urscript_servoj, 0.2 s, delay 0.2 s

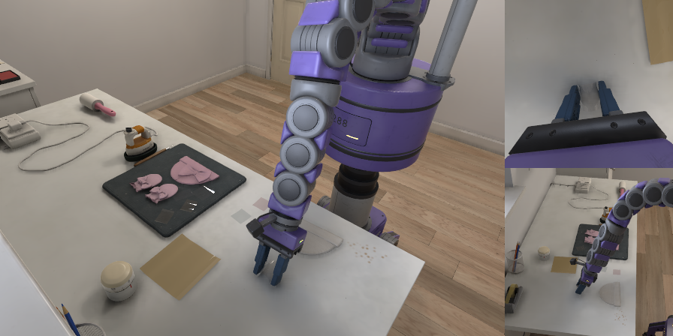R joints -32 23 19 22 61 -3 102, 623 145 17, 38 7 -92, 18 -98 0, 36. Torso joints 129. Base. Camera 943 438 625, -54 -59 -60, -74 67 1
servoj([-0.5588, 0.3980, 0.3300, 0.3879, 1.0575, -0.0438, 1.7782])
rq_move(157)
set_torso([0.129])
set_base([0.000, 0.000, 0.0000])

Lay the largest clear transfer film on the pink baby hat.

servoj([-0.5253, 0.3831, 0.3060, 0.3989, 1.0782, -0.0472, 1.7756])
rq_move(149)
